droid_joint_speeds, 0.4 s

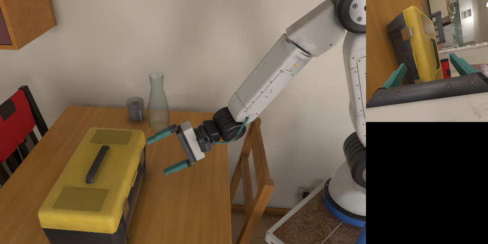R joints -38 15 135 143 43 -64, 644 403 996, 41 84 -35, 26 26 93, 110. Camera 69 784 1571, 64 -53 -55, -64 -77 0

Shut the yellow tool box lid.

done
